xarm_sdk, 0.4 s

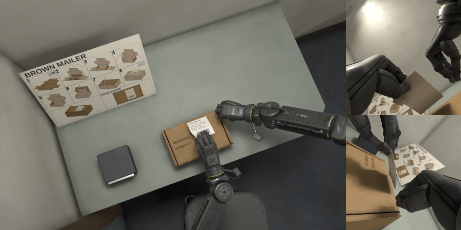R 531 80 873, 10 33 -94, 29 89 34, 0, tips 11 33 104, 18 40 105, 3 41 105, -11 43 102, -23 44 92. L 463 146 921, 84 20 -50, -49 -12 -87, 0, tips 12 -34 103, 17 -42 105, 4 -41 106, -10 -38 101, -23 -40 92. Base. Camera 321 278 2092, 18 -2 -98, -8 -100 1
right.set_servo_cartesian([531.2, 80.0, 873.1, 160.0, -0.2, 162.4])
right.set_gripper_position(0)
right.move_thumb(11.5, 33.2, 104.4)
right.move_index(18.1, 40.1, 104.8)
right.move_middle(3.2, 40.9, 105.0)
right.move_ring(-10.8, 42.5, 102.1)
right.move_little(-22.7, 43.6, 91.8)
left.set_servo_cartesian([463.1, 146.4, 920.8, -120.0, -0.1, -76.6])
left.set_gripper_position(0)
left.move_thumb(12.3, -33.8, 103.3)
left.move_index(17.0, -42.0, 105.3)
left.move_middle(3.5, -41.4, 105.5)
left.move_ring(-10.1, -37.9, 100.8)
left.move_little(-22.8, -39.7, 91.6)
base.move(0.0, 0.0, 0.0)

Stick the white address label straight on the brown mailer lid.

right.set_servo_cartesian([531.4, 80.1, 873.0, 160.0, -0.2, 162.4])
right.move_thumb(11.8, 37.2, 103.2)
right.move_index(18.6, 41.2, 104.8)
right.move_middle(3.2, 41.0, 104.4)
right.move_ring(-10.8, 43.2, 102.1)
right.move_little(-22.8, 44.3, 91.8)
left.set_servo_cartesian([443.8, 139.6, 885.6, -120.0, -0.1, -76.7])
left.set_gripper_position(3)
left.move_thumb(11.6, -47.0, 97.7)
left.move_index(16.5, -32.7, 101.2)
left.move_middle(3.9, -36.4, 102.8)
left.move_ring(-10.0, -37.8, 100.7)
left.move_little(-22.9, -39.7, 91.6)
base.move(-0.1, -0.2, 0.0)
